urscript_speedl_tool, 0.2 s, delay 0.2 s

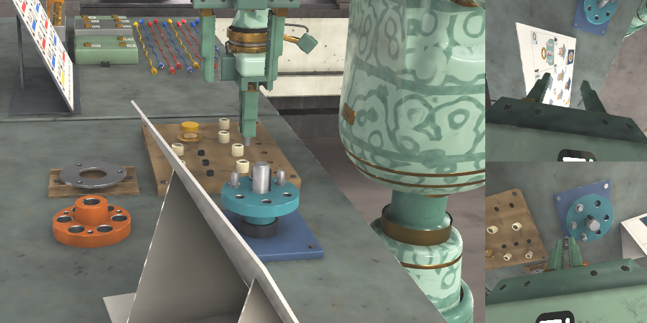R 22 378 1118, 1 100 0, 21 0 -98, 11. L 5 212 826, -1 100 9, 98 -1 19, 59. Base. Camera 515, 1 36 93, 100 -4 0

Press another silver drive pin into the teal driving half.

speedl(in_tool([-0.041, 0.135, 0.042, 0.00, 0.00, 0.00]), a=5) # right
rq_move(255) # right
speedl(in_tool([0.000, 0.000, 0.000, 0.00, 0.00, 0.00]), a=5) # left
rq_move(118) # left
set_base([0.000, 0.000, 0.00])
